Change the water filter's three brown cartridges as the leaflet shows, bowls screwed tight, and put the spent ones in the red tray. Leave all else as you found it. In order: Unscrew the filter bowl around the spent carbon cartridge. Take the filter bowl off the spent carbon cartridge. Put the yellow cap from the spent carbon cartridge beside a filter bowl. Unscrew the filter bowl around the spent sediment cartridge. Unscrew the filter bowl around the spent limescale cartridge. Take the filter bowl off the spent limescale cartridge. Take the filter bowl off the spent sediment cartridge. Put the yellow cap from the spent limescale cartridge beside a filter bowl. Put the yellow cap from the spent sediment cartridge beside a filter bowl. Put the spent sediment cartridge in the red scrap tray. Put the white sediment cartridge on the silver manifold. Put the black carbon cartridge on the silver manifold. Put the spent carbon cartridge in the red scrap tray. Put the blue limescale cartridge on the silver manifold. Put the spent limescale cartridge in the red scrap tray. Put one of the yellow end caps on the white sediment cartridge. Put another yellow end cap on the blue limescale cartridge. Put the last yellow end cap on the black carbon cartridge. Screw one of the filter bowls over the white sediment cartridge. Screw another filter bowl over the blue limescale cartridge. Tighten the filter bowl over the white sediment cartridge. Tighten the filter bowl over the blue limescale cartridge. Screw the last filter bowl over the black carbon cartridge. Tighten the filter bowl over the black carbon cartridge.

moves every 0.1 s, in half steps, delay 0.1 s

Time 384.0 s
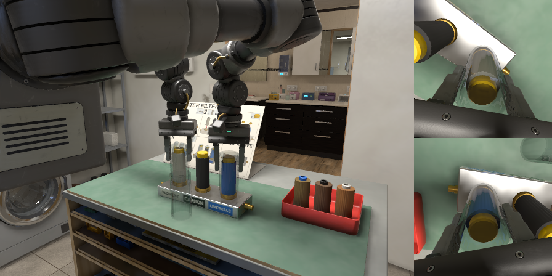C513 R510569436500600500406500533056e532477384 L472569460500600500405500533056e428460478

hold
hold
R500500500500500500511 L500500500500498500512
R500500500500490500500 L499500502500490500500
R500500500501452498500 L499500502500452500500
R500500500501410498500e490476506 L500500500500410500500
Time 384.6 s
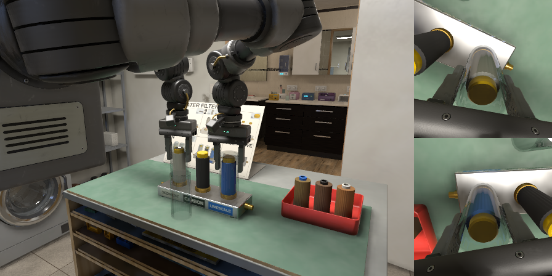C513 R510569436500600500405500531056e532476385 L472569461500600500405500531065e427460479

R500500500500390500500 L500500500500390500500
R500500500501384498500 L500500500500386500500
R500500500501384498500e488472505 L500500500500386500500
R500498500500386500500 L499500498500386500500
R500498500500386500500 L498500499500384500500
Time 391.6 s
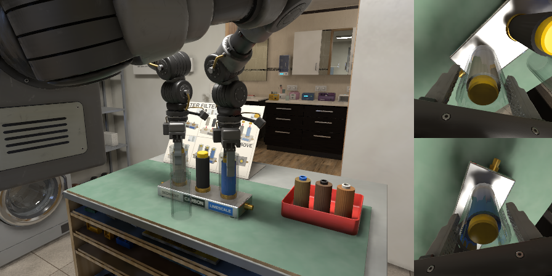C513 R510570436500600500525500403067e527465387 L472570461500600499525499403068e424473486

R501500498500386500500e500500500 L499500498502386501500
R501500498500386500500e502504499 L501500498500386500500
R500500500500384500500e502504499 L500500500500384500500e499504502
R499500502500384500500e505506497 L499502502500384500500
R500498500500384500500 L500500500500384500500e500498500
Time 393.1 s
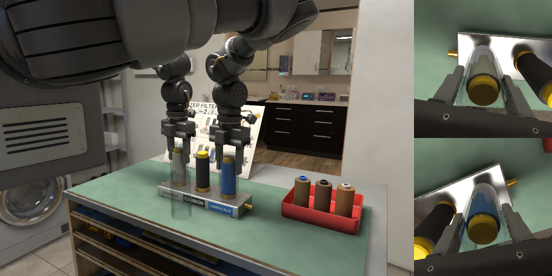C513 R510570436500600500560500420056e531474385 L472570460500600500560500420056e425470485

R500500500500614500500 L498500499500614500500
R500500500500614500500e507520496 L500500500500614500500
R500500500500616500500e503500497 L500500500500616500500
R500500500500614500500 L500500500500614500500
R500500500500614500500e500500500 L500500500500614500500e504494495
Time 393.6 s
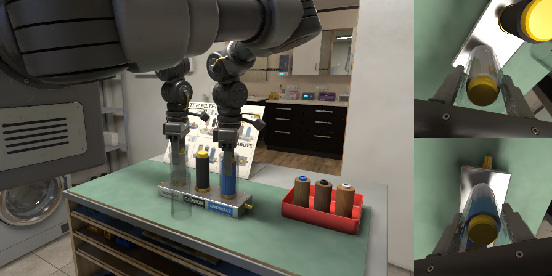C513 R510570436500600500461500408056e532478385 L472570460500600500461500408056e427463481

R500500500500606500500e500498500 L500500500500606500500
R500500500500596500500 L500500500500596500500e499502502
R500500500500580500500e500500500 L500500500500582500500e496508505
R500500500500568500500e498492501 L498500501500570500500
R499500502500554500500 L498502501500560500500
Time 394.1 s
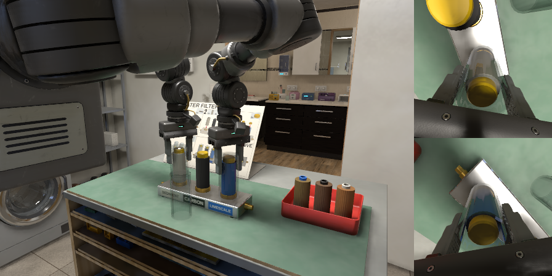C513 R510571436500600500407500464056e532477385 L472570460500600500408500462057e427464481

R500500500500544500500 L500502500500548500500
R500500500502530501500 L498502499500528500500
L498502499500516500500
hold
hold
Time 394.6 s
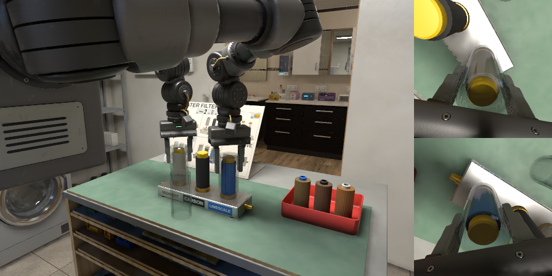C513 R510570436500600501402500481056e533478384 L472570461500600500402500479056e427463481

R502500501500506500511 L499500498500510500512
hold
hold
hold
hold
hold
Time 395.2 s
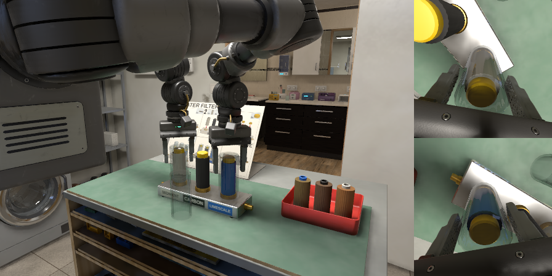C513 R510571436500600501401500483068e533478384 L472570460500600500401500483068e427463480

R498494501500500500500 L500496500500488500500
R498484499500494500500 L500488500500466500500
R500470500500488500500 L500478500500438500500
R500456500500484500500 L500464500500410500500
R498446499500480500500e491446495 L500454500500394500500
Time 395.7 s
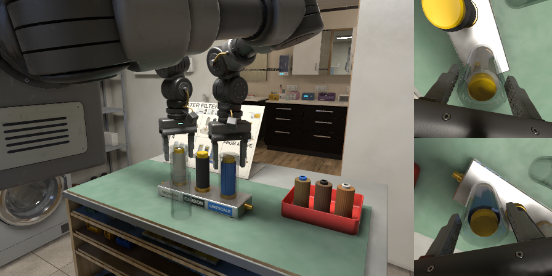C513 R510565436500600501403500476068e533474383 L472566460500600500416500445068e425462482

R500438500500478500500e485428494 L500448500500388500500
R501436496498480499500e486434492 L498448499500388500500
R502434494498480499500 L499450498500386500500
R506438487500478500500 L501460490500386500504
R512440478500478500500 L504472478499386502500e503496497
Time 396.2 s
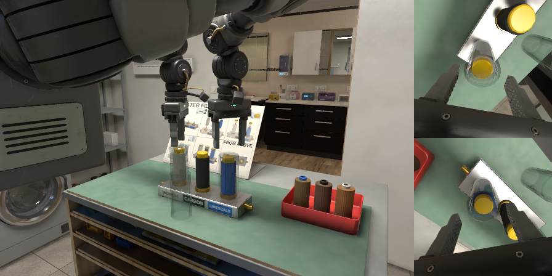C513 R511548435500600500409500458068e530459380 L472553460501600500504500400068e421459484

R517450467500480500500 L506484464499388502500
R522460458500480500500 L506492454500388500500
R528472450500480500500 L507498446500386500500e524498480
R529482446500478500500 L507500444500386500500e531492471
R530492442500478500500 L508500442499388502500e533500472
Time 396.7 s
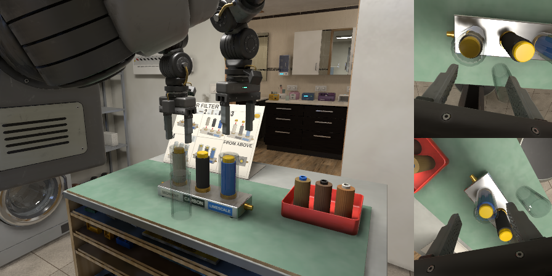C513 R517539424500600501419501441068e536451368 L474551448500600500587500451072e426459480

R530498442498480499500 L508500442500388500500e531496469
R532500444498480499500 L507500444500386500500e529496471
R530500444500480500500 L505500445500388500500e528504472
R530500444500480500500 L505502445500388500500e529498469
R530500442500480500500 L506504448500386500500e527498470
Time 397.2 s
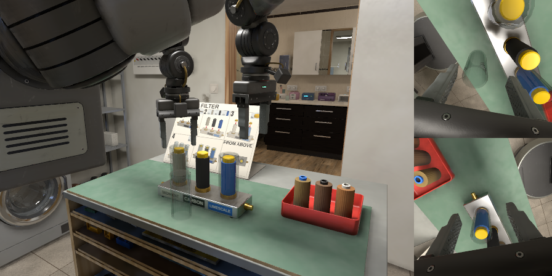C513 R525539409500600501432501427068e543450353 L475551433500600500587500549072e434459472

R530498444500480500500 L506508456500386500500e525512478
R527500447498478499500 L503520466498388499500e521520485
R522500458498480499500 L501522480498400499500e516512486
R517500469500486500500 L498524491500420500500e510510492
R509500482500492500500 L499516498500450500500
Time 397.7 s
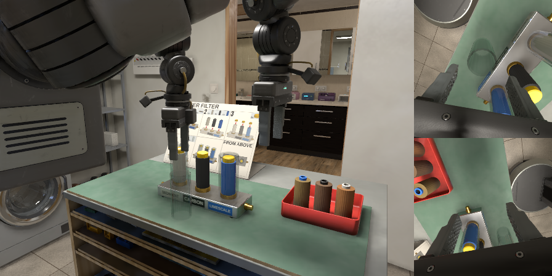C513 R531539397500600501445501416068e547450340 L476556426500600500514500599072e439462467

L500508500500478500500
hold
hold
hold
L498522499
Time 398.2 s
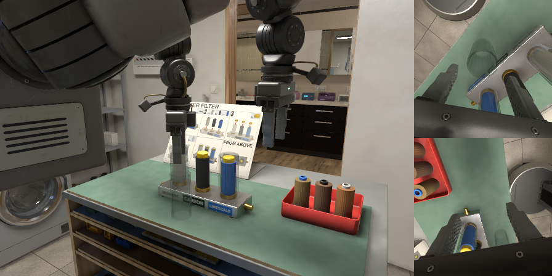C513 R532539396500600501446500416068e547450339 L476557426500600500504500600072e440463467

L500548500
L500578500
L502590501
L498582499e513556499
L498560499
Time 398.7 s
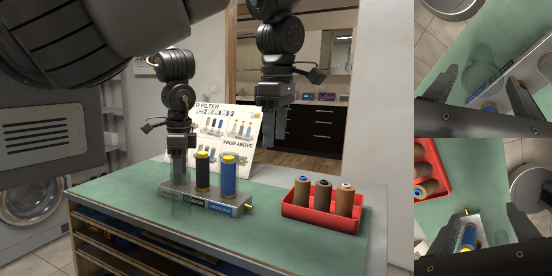C513 R532539396500600500446500416068e547450339 L477575426500600500504500600072e443477467

L498530499
hold
hold
L500500500498500499474
hold
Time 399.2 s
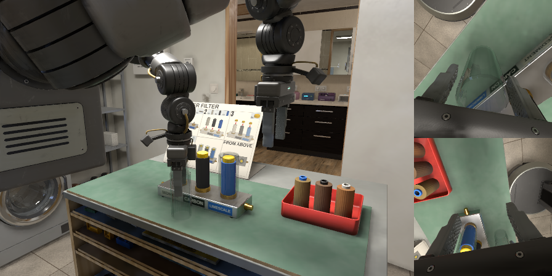C513 R532539396500600501446500416068e547450339 L476579425500600500504500600072e444480467

hold
hold
hold
hold
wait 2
L500474500500494500500
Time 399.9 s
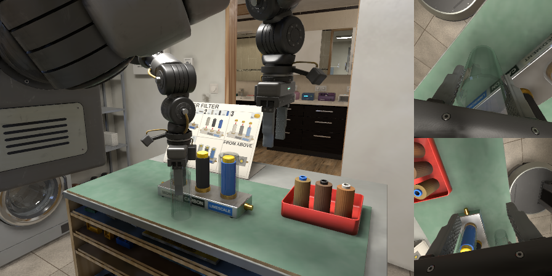C513 R532539396500600501446500416068e547450339 L476579425500600500504500600057e443480467

L500444500500490500500
L500414500500486500500
L498396499502482501500
L498386499502480501500e478416498
L500386500499480502500e474416495
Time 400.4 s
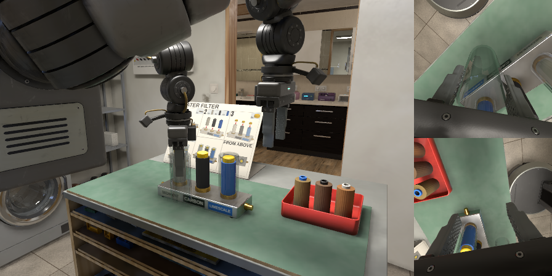C513 R532539396500600500446500416068e547450339 L476560425501600500493500600057e440465468

L503386505499478502500e471416494
L509392513500478500500e466410487
L524414540500478500500e468426489
L542438565500478500500e476456496
L554468583500480500500e492488500
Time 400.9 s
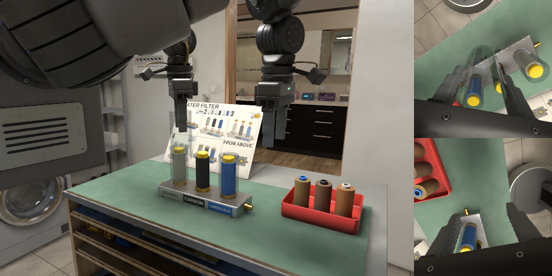C513 R532539396500600501446500416068e547450339 L480534431500600500473500596057e432446466

L558490591500480500500e504504499
R502500501 L544510572500484500500e511514499
L529518545501488498500
L512514518502494499500
L503504505
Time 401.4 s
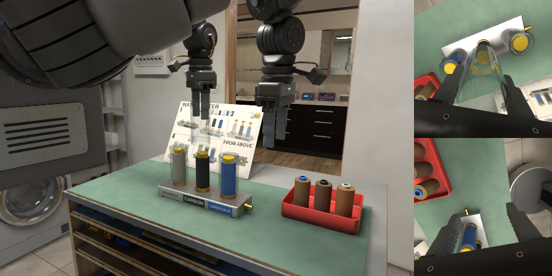C513 R532539396500600500446500416068e547450339 L491534448500600499459501591057e433448466

hold
hold
L500520500
L500540500
L500554500
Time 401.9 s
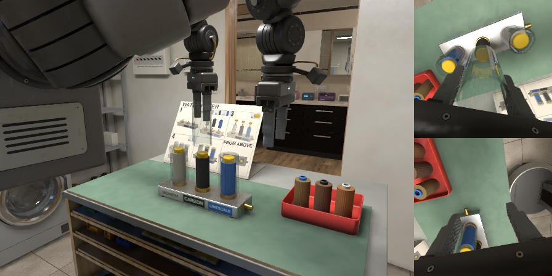C513 R532539396500600501446500416068e547450339 L491537449500600500459500591057e435451467

L500558500
L499576498
L498592499e515560512
L498596499e517560507
L500584500e513554506
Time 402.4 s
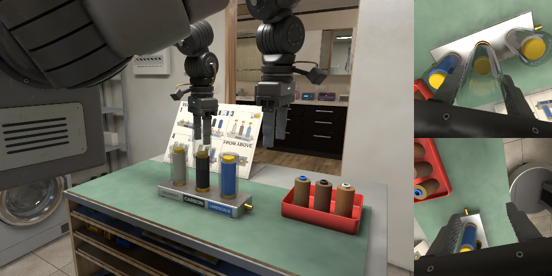C513 R532539396500600501446500416068e547450339 L491556448500600500459500591057e439465469

L500558500e510540503
L500534500
L500514500
L498504499
L500504500
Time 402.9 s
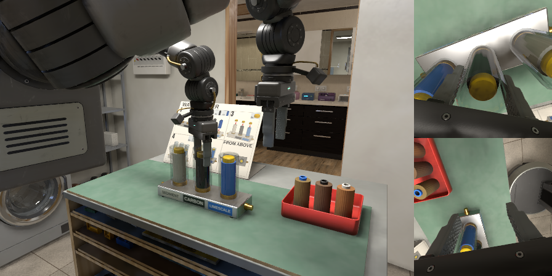C513 R532539396500600501446500416068e547450339 L491568448500600500459500591057e440471470

hold
L500504500500508500500
L500504500500546500500
L500504500500588500500
L500504500500610500500e504472485
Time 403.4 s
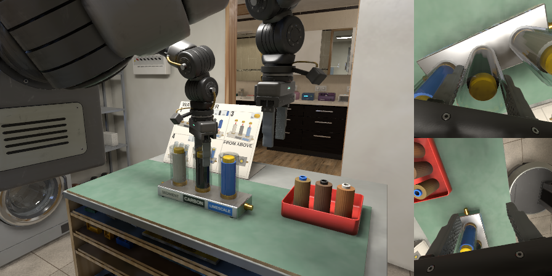C513 R532539396500600501446500416068e547450339 L491568448500600500480500598057e440469469

L500504500500616500500
L500504500500616500500
L500504500500616500500
L500504500500618500500e505492491
L500504500500618500500e502502499
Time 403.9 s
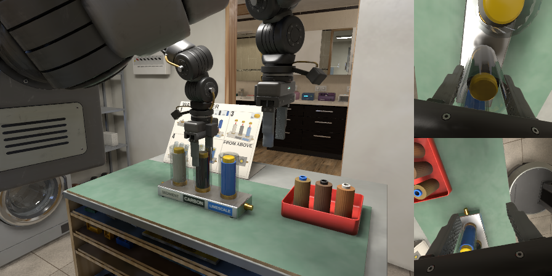C513 R532539396500600501446500416068e547450339 L491568448500600500574500568057e441463465

L500504500500616500500e501508502
L500504500500616500500
L500504500500616500500e502504499
L500504500500616500500
L500504500500616500500e502504499
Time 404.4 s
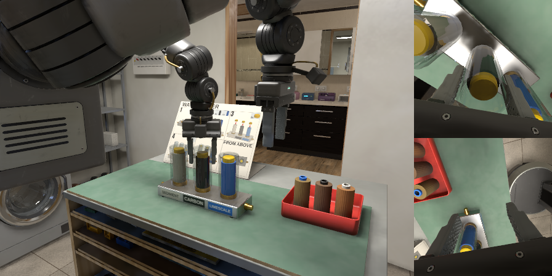C513 R532539396500600501446500416068e547450339 L491568448500600500596500471057e441463465

L500504500500618500500e501508502
L500504500500616500500e502506501
L500504500500616500500e502504499
L500504500500616500500e503502497
L500504500500616500500e500502500
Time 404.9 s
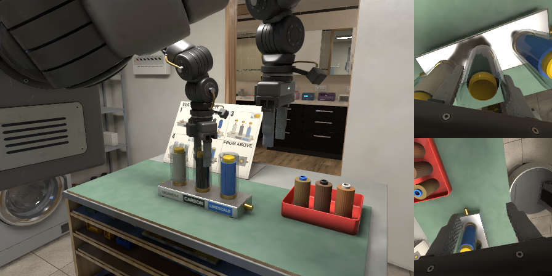C513 R532539396500600501446500416068e547450339 L491568448500600500523500403057e441464465

L500504500500618500500e502506501
L500504500500616500500e499502502
L500504500500616500500e503500497
L500504500500616500500e500502500
L500504500500616500500e499506504
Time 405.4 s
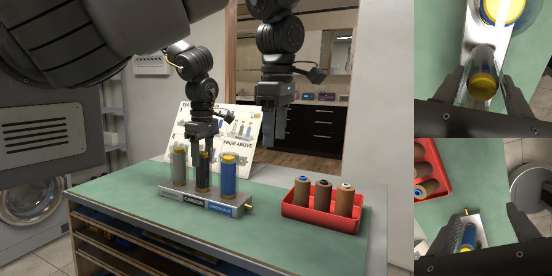C513 R532539396500600501446500416068e547450339 L491568448500600500427500432057e442464465

L500504500500616500500e500502500
L500504500500616500500e500500500
L500504500500608500500
L500504500500570500500
L500504500500530500500
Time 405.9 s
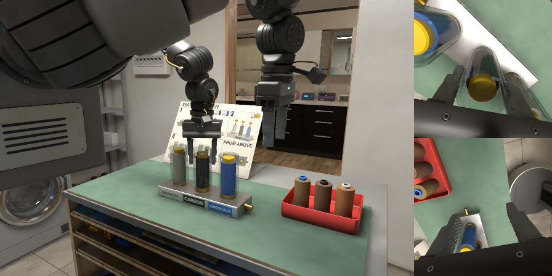C513 R532539396500600501446500416068e547450339 L491568448500600500403500523057e442463464

hold
hold
L500504500500500500512
L500504500500490500500
L500504500500452500500
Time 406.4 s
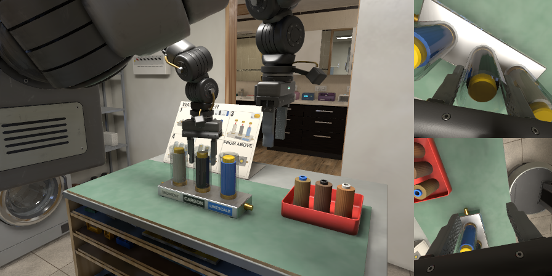C513 R532539396500600501446500416068e547450339 L491568448500600500404500528060e442463464

L499500502500410500500
L498500501500390500500
L498500499500386500500
L500500500500386500500
L500500500500386500500
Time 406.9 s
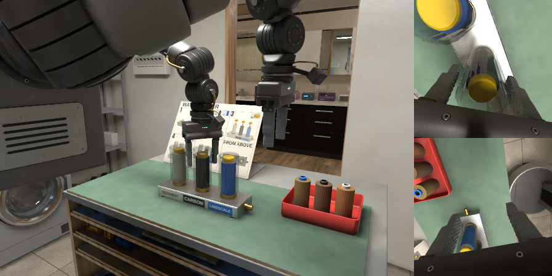C513 R532539396500600501446500416068e547450339 L491569448500600500415500447069e441470469

L500500500500386500500
L500500500502384501500
L500500500502384501500
L498500499500384500500e499512504
L498500499500384500500e500500500
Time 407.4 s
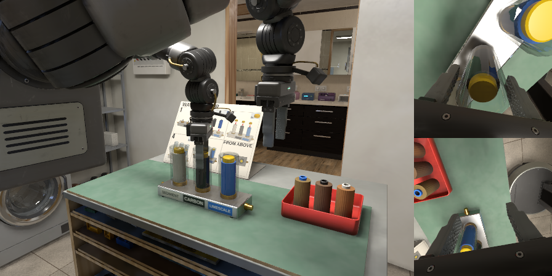C513 R532539396500600501446500416068e547450339 L491569448500600500504500400069e440476472

L500500500500386500500e501494498
L500500500500386500500
L500500500500386500500e500500500
L500500500500386500500
L500498500502386501500e500500500
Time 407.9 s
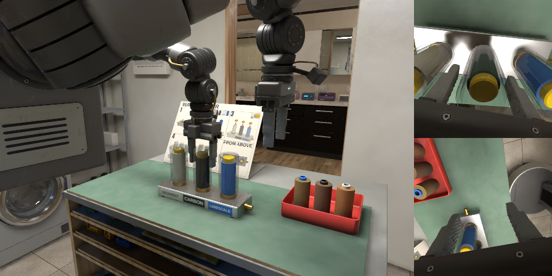C513 R532539396500600501446500416068e547450339 L491569448500600500588500453069e440477472

L498500499500386500500e501494498
L500500500500386500500e501494498
L500500500500386500500e500500500
L500500500500384500500e499506502
L500500500500384500500e501494498
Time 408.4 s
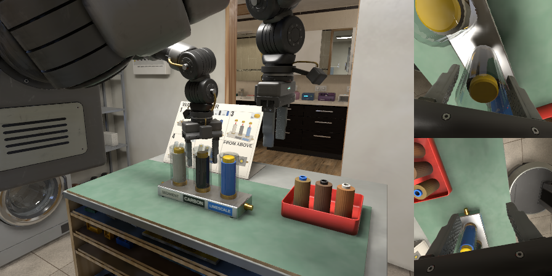C513 R532539396500600501446500416068e547450339 L491569448500600500585500552069e440477472

L500500500500386500500
L498498499500386500500e500500500
L498500499500384500500e499506502
L500500500500384500500e501494498
L500502500498392499478
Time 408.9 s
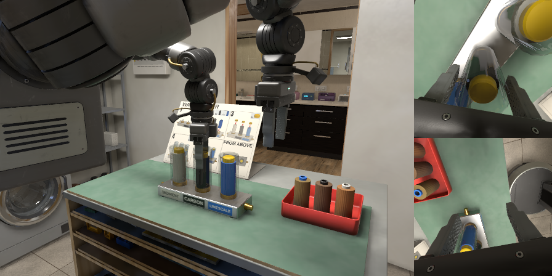C513 R532539396500600501446500416068e547450339 L491569448500600500498500600069e440477472

L500498500500432500500
L500500500500484500500
L500500500500544500500e501486496
L500500500500590500500
L500500500500612500500e503468488
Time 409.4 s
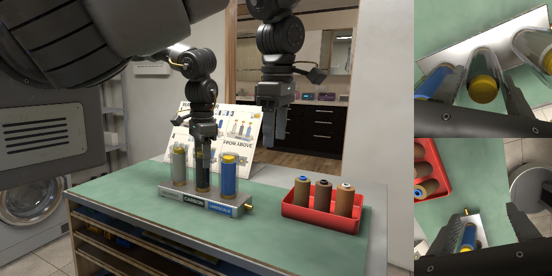C513 R532539396500600501446500416068e547450339 L491569448500600500480500598057e440476471

L500500500500616500500
L500500500500614500500
L500500500500614500500e504470485
L500500500500614500500
L500500500500616500500
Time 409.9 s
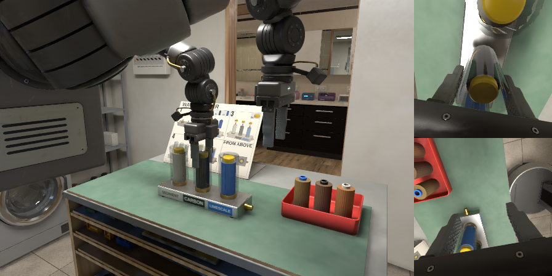C513 R532539396500600500446500416068e547450339 L491569448500600500574500567057e441468468

L500500500500616500500
L500500500500614500500
L500500500500614500500e501494496
L500500500500616500500e500500500
L500500500500614500500e499504504
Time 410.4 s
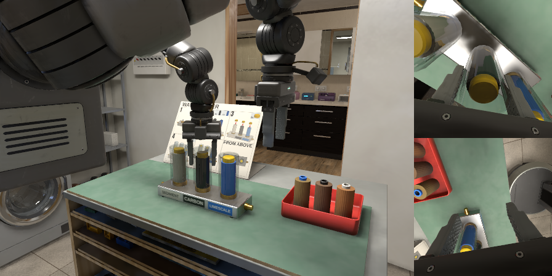C513 R532539396500600501446500416068e547450339 L491569448500600500595500469057e442464465

L500500500500614500500
L500500500500616500500e500498500
L500500500500616500500e498508506
L500500500500614500500
L500500500500614500500e501498498
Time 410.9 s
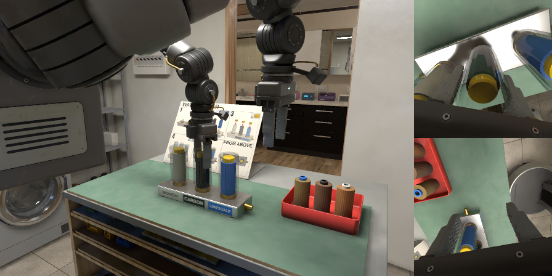C513 R532539396500600501446500416068e547450339 L491569448500600500521500402057e442464465

L500500500500614500500e499502502
L500500500500614500500e500500500
L500500500500614500500e500500500
L500500500500614500500e499502502
L500500500500616500500e500500500
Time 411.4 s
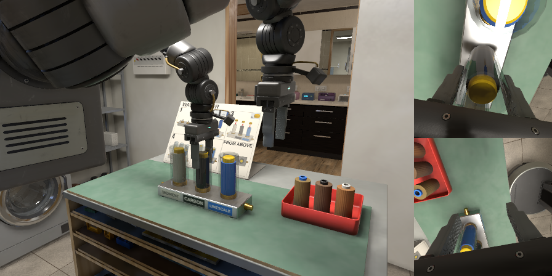C513 R532539396500600501446500416068e547450339 L491569448500600500427500432057e442465465

L500500500500616500500e500500500
L500500500500616500500
L500500500500608500500
L500500500500568500500
L500500500500526500500
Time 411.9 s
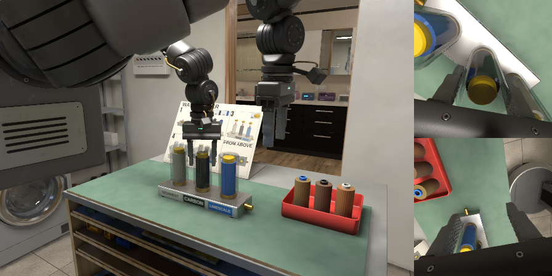C513 R532539396500600501446500416068e547450339 L491569448500600500403500524057e442462463

hold
hold
L500500500500500500511
L500500500500490500500
L500500500500452500500
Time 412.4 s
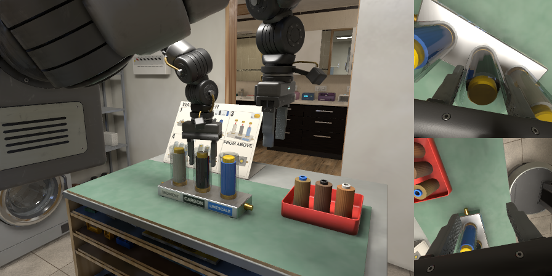C513 R532539396500600501446500416068e547450339 L491569448500600500403500526058e442462463

L500500500500412500500
L499500502500390500500
L498500499500384500500
L498500499500384500500
L498500499500386500500
